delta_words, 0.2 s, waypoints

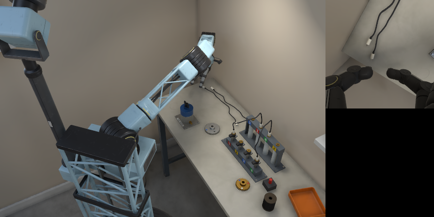R 179 1377 1712, -4 100 3, -51 0 -86, 27, tips 0 -26 158, 30 125 156, 0 24 160, -30 125 157. Base. Camera 1523, -5 70 72, 100 7 0

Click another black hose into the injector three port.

R left 2 down 49 away 38 cw 13 tipleft 4 open 1t500500500i500500500m500500500r500500500 B500500500
